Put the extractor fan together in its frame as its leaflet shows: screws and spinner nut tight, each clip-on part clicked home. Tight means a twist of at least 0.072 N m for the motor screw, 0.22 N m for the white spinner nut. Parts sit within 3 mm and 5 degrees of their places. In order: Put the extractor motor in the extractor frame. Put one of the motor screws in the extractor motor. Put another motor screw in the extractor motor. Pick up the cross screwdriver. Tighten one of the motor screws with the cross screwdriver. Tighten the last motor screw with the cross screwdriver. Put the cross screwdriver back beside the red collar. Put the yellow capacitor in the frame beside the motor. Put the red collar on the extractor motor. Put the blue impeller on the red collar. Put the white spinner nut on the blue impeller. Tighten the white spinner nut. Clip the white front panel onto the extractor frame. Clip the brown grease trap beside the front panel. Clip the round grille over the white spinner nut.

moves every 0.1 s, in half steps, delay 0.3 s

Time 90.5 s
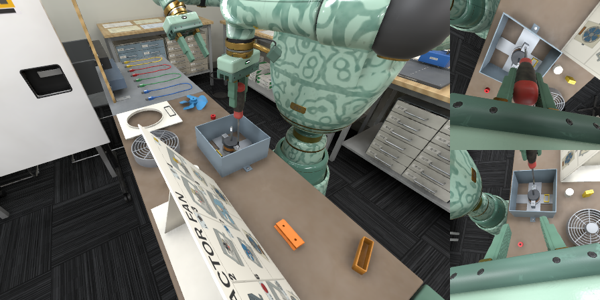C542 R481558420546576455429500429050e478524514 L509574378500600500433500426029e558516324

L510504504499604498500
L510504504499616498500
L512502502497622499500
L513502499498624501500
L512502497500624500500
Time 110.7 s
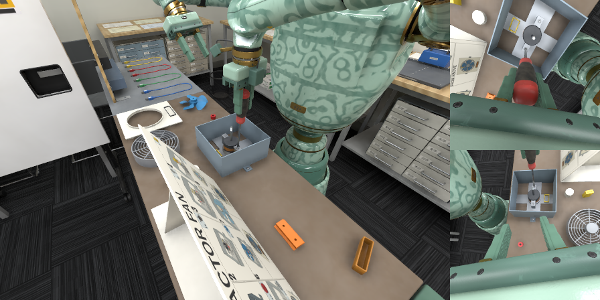C542 R481558420546576454429500429050e478524514 L513577374500600500580500560029e562500326

L490504502498622501500
L491504504498622501500
L493504505498620501500
L494504507498622501500
L497504508498620501500
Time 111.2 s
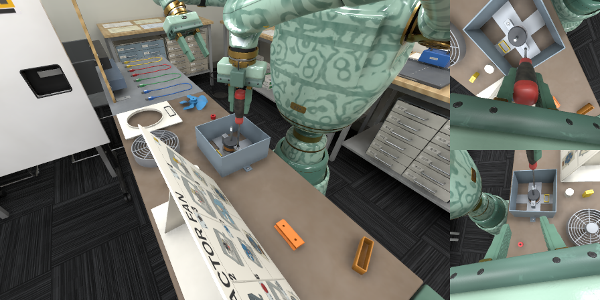C542 R481557420546576454429500429050e478524514 L510577374500600500591500458029e561498327

L497504508498618501500
L499504507497600499500
L500504506497574499500
L501504504498542501500
L502504499500516500500
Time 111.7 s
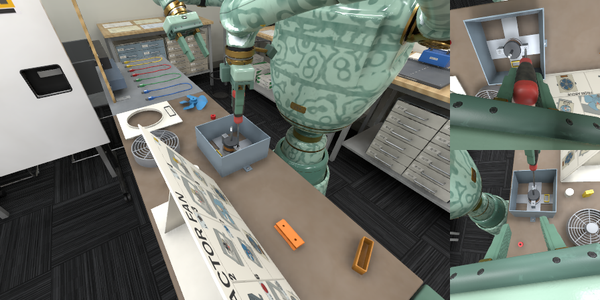C542 R481558420546576454429500429050e478524514 L509577376500600501507501400029e560498329

hold
hold
L500494500
L502486499498496501500
L502486499500474500500
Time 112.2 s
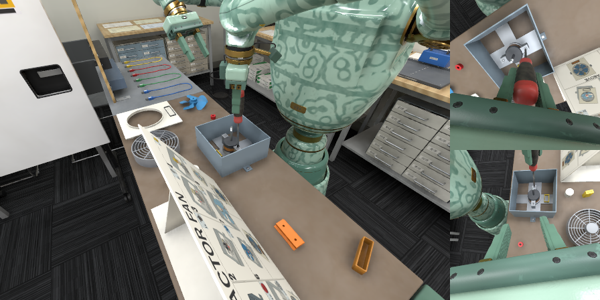C542 R481558420546576455429500429050e478524514 L509577376500600501481501402029e559498330

L501494497500446500500
L502498495502416499500
L503498492502394499500
L505498491502382499500
L507500491502380499500
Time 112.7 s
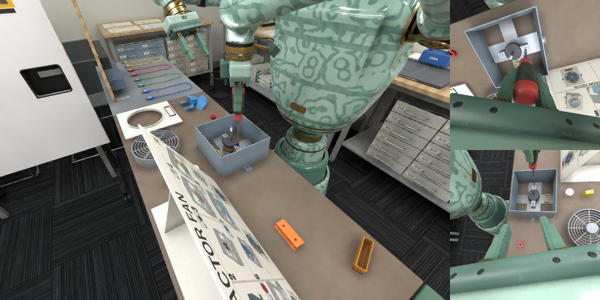C542 R481557420546576454429500429050e478524514 L509575376500600500508500400029e560497330

L509500494500380500500
L509498496500382500500
L510498498503382501500
L511498500503380501500
L512500502502380499500
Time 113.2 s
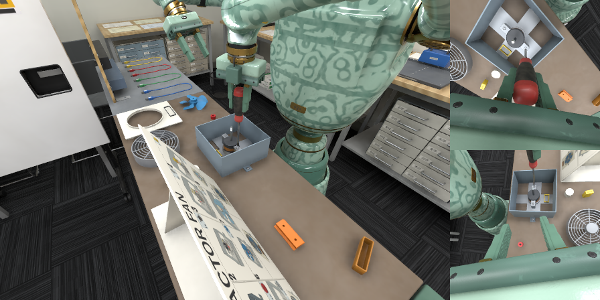C542 R481558420546576455429500429050e478524514 L510575374500600500591500458029e561497328

L510498504502380499500
L507498508502380499500
L507498508500380500500
L506500509500380500500
L504500509502382499500
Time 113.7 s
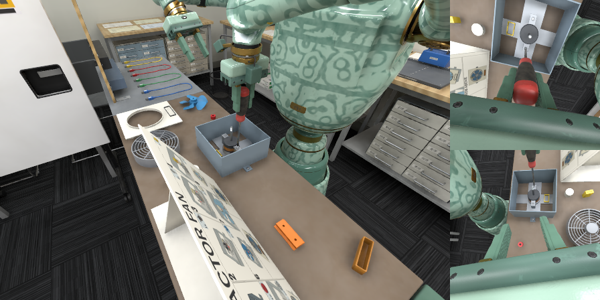C542 R481558420546576454429500429050e478524514 L513575374500600501580500560029e562498326

L500498511502380499500
L498498512502380499500
L497498510500380500500
L497498508500380500500
L494498507502382499500
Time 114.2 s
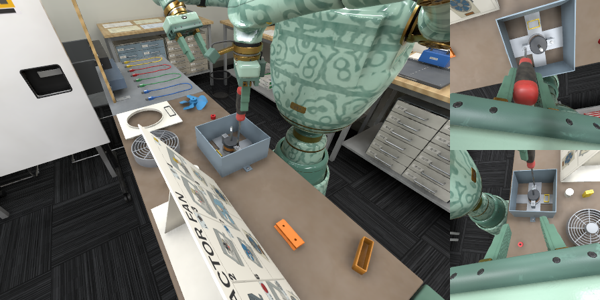C542 R481558420546576455429500429050e478524514 L513575376500600500484500599029e562500326

L493500505502384499500
L493500505500400500500
L495498504500424500500
L496498501500458500500
hold
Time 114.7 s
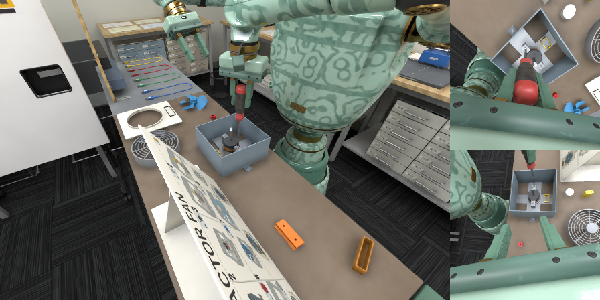C542 R481558420546576455429500429050e478524514 L512575378500600500406500535029e560503327

hold
hold
L503508501
L503516501500504500500
L504512500500526500500
L506504498501554502500
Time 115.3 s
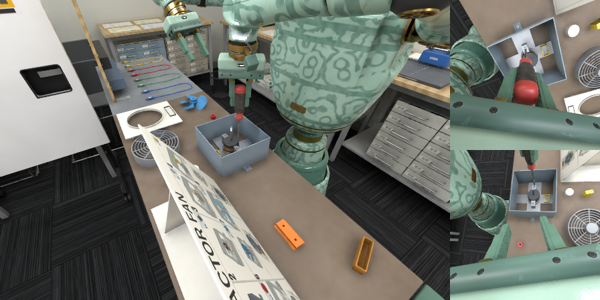C542 R481558420546576455429500429050e478524514 L511575378500600500400500509029e559503327

L507502497501584502500
L509502496498608501500
L509502494498620501500
L508502493498622501500
L505502491498620501500
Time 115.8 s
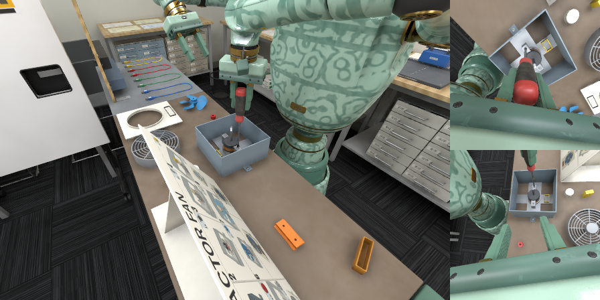C542 R481557420546576455429500429050e478524514 L512577378500600501410500543029e560504326

L505502491498620501500
L503502490498620501500
L500502489498622501500
L498502490500622500500
L496502491500622500500
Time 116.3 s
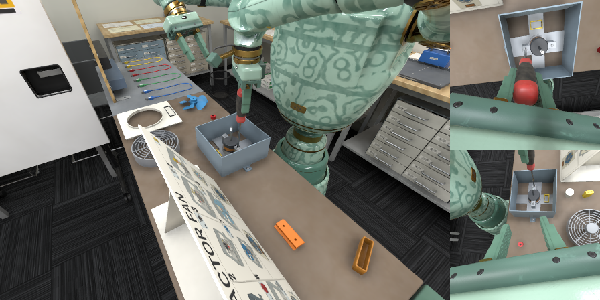C542 R481558420546576455429500429050e478524514 L514577376500600500495500600029e561501326

L495502493498622501500
L494502496498620501500
L493502499498620501500
L491502499497622499500
L492502501497622499500
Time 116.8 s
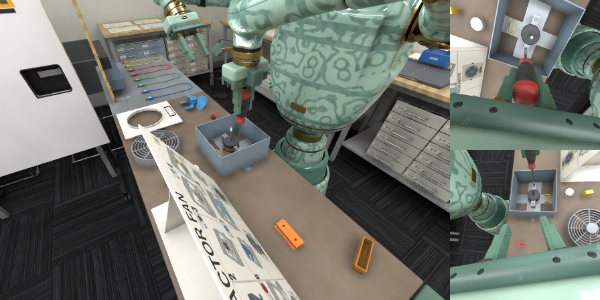C542 R481558420546576455429500429050e478524514 L513577374500600501586500550029e562499326

L493502503498620501500
L493502505498622501500
L494504507497622499500
L495504509497622499500
L497504508498618501500
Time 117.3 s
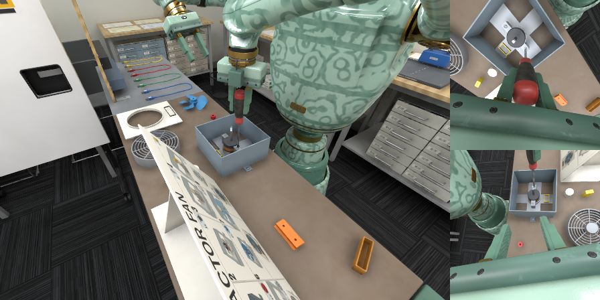C542 R481558420546576454429500429050e478524514 L510577374499600500585501447029e561498328

L500504506500598500500
L502504506500574500500
L501504504497542499500
hold
L502504499500504500500
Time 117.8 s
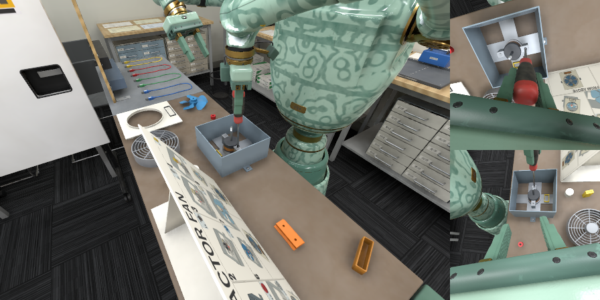C542 R481557420546576454429500429050e478524514 L509577376499600501499501400029e560498330

hold
hold
L501494502
L500486500499494498500
L501486497500468500500
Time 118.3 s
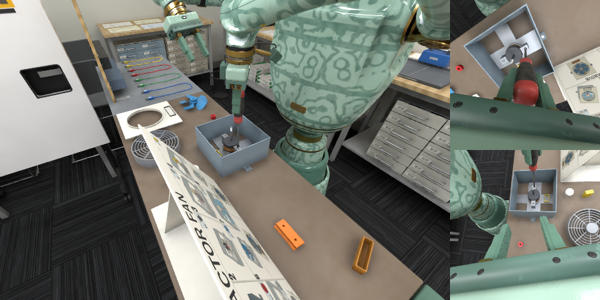C542 R481557420546576455429500429050e478524514 L509577376499600501480501402029e559498330

L500494496500436500500
L502498495500406500500
L503498492502388499500
L505498491503380501500
L508498493503378501500
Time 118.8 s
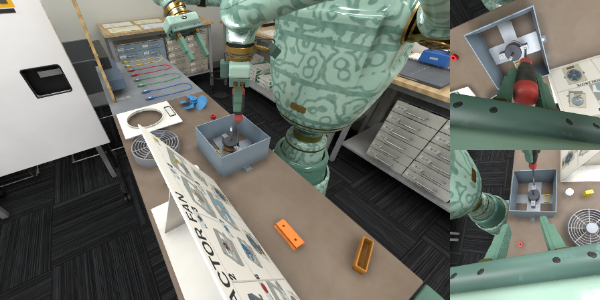C542 R481557420546576454429500429050e478524514 L509575376500600500503500400029e560497330

L510500494502378499500
L512500497502376499500
L511500500502376499500e505498496
L509498501502376499500e504494499
L510498503502378499500
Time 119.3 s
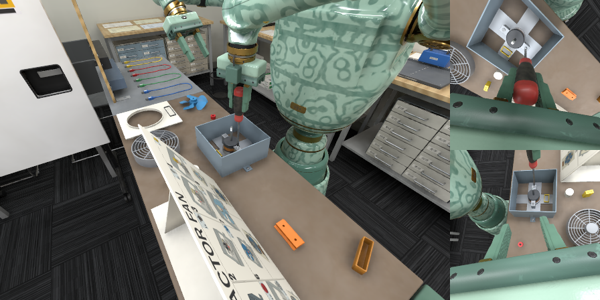C542 R481557420546576454429500429050e478524514 L510575374500600500588501453029e561497328

L510498504502378499500
L509500507502376499500
L506498509500380500500
L504498509500396500500
L503498507500418500500
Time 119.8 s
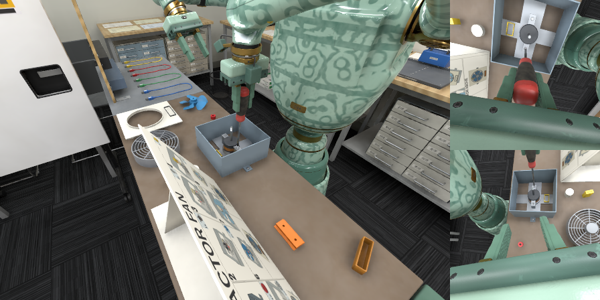C542 R481558420546576455429500429050e478523514 L513575374500600500581500559029e562497327

L501498504500450500500
L501498502
hold
L501500502501500502500
hold
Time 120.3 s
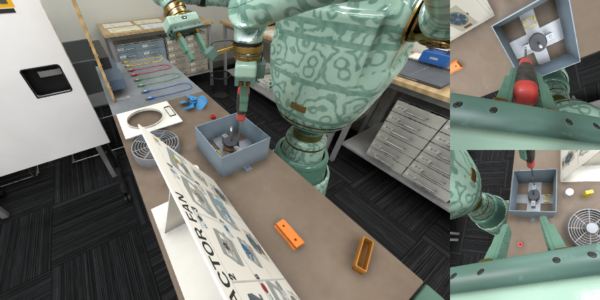C542 R481558420546576455429500429050e478523514 L514575376500600500512500599029e562497327

hold
L502506499
L502514499500504500500
L501512497500526500500
L500506496500554500500
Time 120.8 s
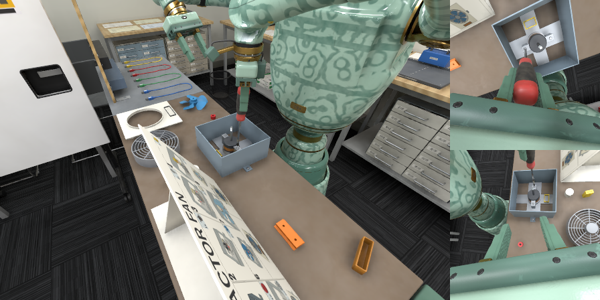C542 R481558420546576455429500429050e478523514 L514575376499600500510500599029e562498327

L499502492500586500500
L496502491498606501500
L497502493498600501500
L498502494498582501500
L497502497498570501500
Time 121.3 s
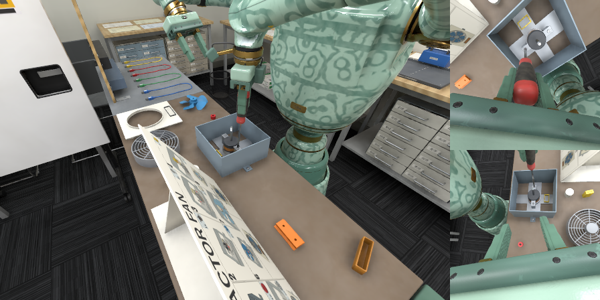C542 R481557420546576454429500429050e478523514 L514577375500600501544500590029e562498326

L497502497498566501500
L497502497498566501500
L495502498498566501500
L495502498498566501500
L495502498498566501500
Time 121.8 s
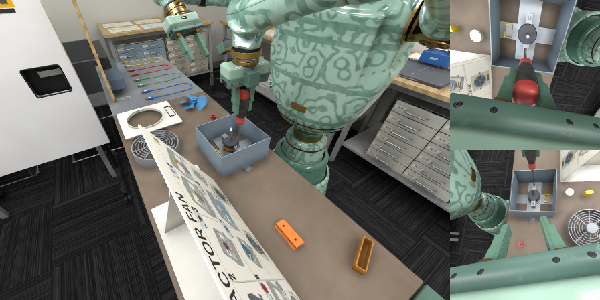C542 R481558420546576455429500429050e478523514 L512577374500600501593500536029e562498327

L496504500498566501500
L503498501500482500500
hold
hold
hold
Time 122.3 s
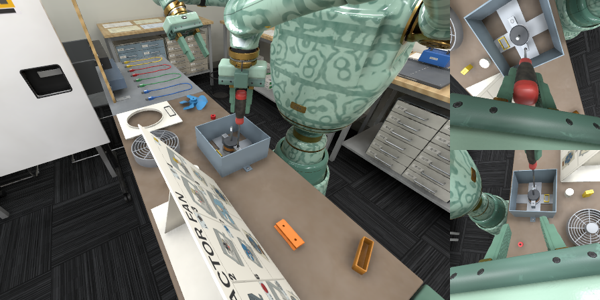C542 R481557420546576454429500429050e478523514 L511577374500600501598500478029e561498327

hold
L500500500500512500500
L497502499498526501500
L497504499498534501500
L497504499498532501500
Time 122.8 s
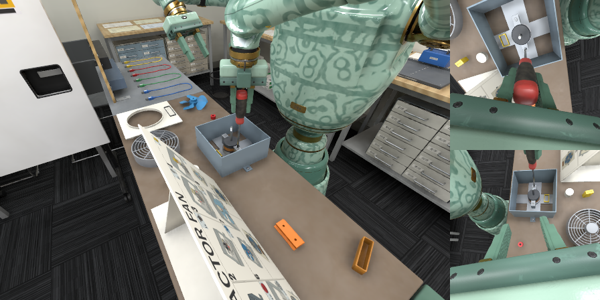C542 R481558420546576454429500429050e478523514 L511577374500600501600500497029e562498327

L500504500498522501500
L500504500
hold
hold
L500476500498494501500
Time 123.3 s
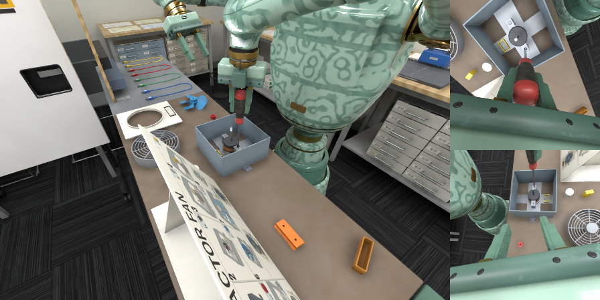C542 R481558420546576454429500429050e478523514 L511577374500600501596501473029e561498327

L502448499500480500500
L504424500500450500500
L507422501502420499500
L507428501505406502500
L506440504510404503500
L501462513516404507500
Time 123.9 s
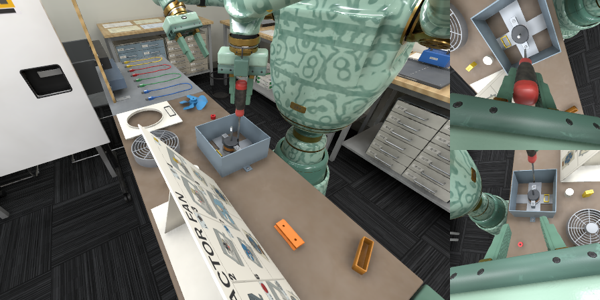C542 R481557420546576455429500429050e478523514 L511568374500600500599500490029e563493328

L497480520521404509500
L494496522527408509500
L493502520533410506500
L493506520538410504500
L493508520542410503500e522532463
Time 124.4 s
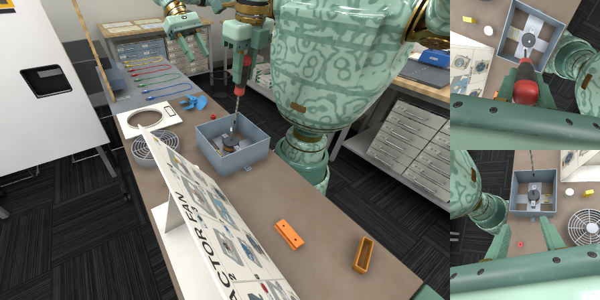C542 R481558420546576454429500429050e478523514 L512556376493599508572500569029e569488325

L493510520545412499500
R503500497 L491514521551414497500
R513500478 L487516522553420494500
R527500455 L484518524557426492500
R542498432 L481520527556440495500
